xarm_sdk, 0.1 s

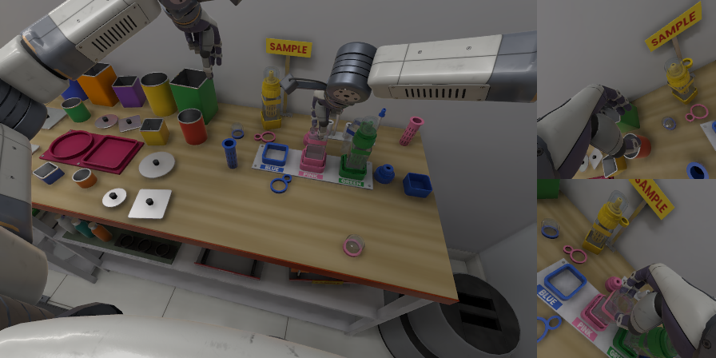R 615 2 136, 0 -2 -100, 98 21 0, 31, tips 13 22 124, 23 68 125, 6 69 125, -10 43 56, -22 41 51. L 650 279 243, 0 1 -100, -99 -17 0, 48, tips 15 -15 124, 24 -78 125, 6 -79 125, -10 -40 66, -21 -39 59. Base. Camera 124 17 531, 60 14 -79, 23 -97 0
right.set_servo_cartesian([614.6, 2.4, 136.0, -179.9, 1.3, 102.0])
right.set_gripper_position(277)
right.move_thumb(13.2, 22.1, 124.0)
right.move_index(23.5, 67.7, 124.9)
right.move_middle(5.8, 69.0, 124.5)
right.move_ring(-10.4, 43.0, 55.8)
right.move_little(-21.8, 41.4, 50.9)
left.set_servo_cartesian([649.9, 279.2, 243.2, -180.0, 0.3, -80.1])
left.set_gripper_position(428)
left.move_thumb(15.1, -15.1, 124.5)
left.move_index(23.9, -78.2, 125.3)
left.move_middle(6.2, -78.7, 125.5)
left.move_ring(-9.9, -40.2, 65.6)
left.move_little(-21.2, -38.8, 59.2)
base.move(0.0, 0.0, 0.0)

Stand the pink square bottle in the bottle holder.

right.set_servo_cartesian([614.6, 2.4, 127.0, -180.0, 1.4, 102.0])
right.set_gripper_position(144)
right.move_thumb(17.0, 50.7, 115.2)
right.move_index(21.6, 53.0, 120.6)
right.move_middle(5.5, 55.8, 119.8)
right.move_ring(-10.7, 43.3, 55.6)
right.move_little(-21.4, 41.3, 50.9)
left.set_servo_cartesian([649.5, 279.4, 243.2, -180.0, 0.3, -80.1])
left.set_gripper_position(426)
left.move_thumb(15.4, -14.9, 124.5)
left.move_index(23.9, -78.1, 125.3)
left.move_middle(6.1, -78.9, 125.4)
left.move_ring(-9.9, -40.5, 65.5)
left.move_little(-20.9, -38.8, 59.2)
